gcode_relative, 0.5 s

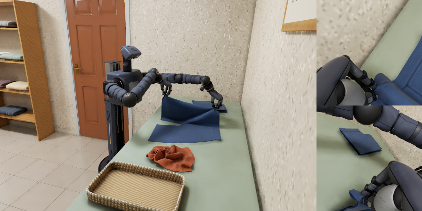R 391 49 231, -4 16 -99, 47 87 12, 0, tips 13 39 124, 21 50 125, 3 49 125, -13 47 122, -27 48 110. L 765 161 156, -3 13 -99, -100 1 4, 2, tips 16 -34 125, 22 -51 126, 4 -52 126, -12 -47 122, -28 -49 110. Base. Camera 1200 -1357 691, -50 80 -33, 85 53 2

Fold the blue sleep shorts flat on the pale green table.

T1 G91 G1 X-0.1 Y2.5 Z-0.5 A0.2 B-0.1 C0.3 S0.0
T2 G91 G1 X-1.0 Y4.6 Z0.2 A0.0 B0.0 C0.0 S0.0
M100 (base) 0.0 0.0 -0.6
